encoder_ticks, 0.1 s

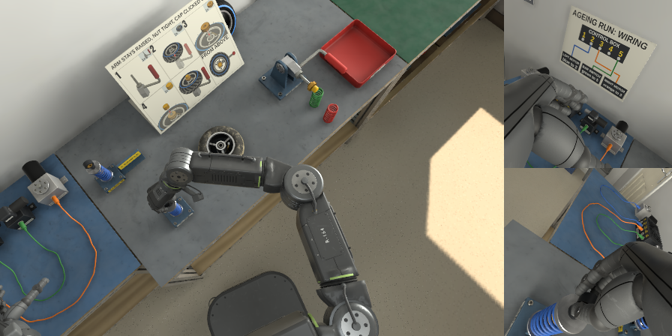R joints 85 13 -85 75 109 -63 -43, 516 83 172, 0 0 -100, -15 99 0, 7, tips 13 30 104, 18 50 105, 3 49 105, -10 50 102, -23 46 92. L joints 47 117 -19 142 68 -66 143, 414 370 418, 79 -29 -54, -32 -95 5, 81, tips 13 10 103, 18 -89 104, 3 -89 105, -11 -90 102, -24 -88 86. Torso joints 706. Base. Camera 247 -73 1125, 27 -11 -96, -41 -91 -1
3017,2200,1076,2899,3283,1326,1559,7,13,30,104,18,50,105,3,49,105,-10,50,102,-23,46,92,2587,3374,1831,3665,2819,1294,3673,81,13,10,103,18,-89,104,3,-89,105,-11,-90,102,-24,-88,86,706,0,0,2048

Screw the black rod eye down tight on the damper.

3057,2241,1010,3011,3166,1456,1865,0,17,61,87,16,33,97,4,38,100,-10,45,100,-23,46,92,2586,3373,1833,3664,2819,1293,3673,81,13,10,103,18,-89,104,3,-89,105,-11,-90,102,-24,-88,86,705,0,0,2048
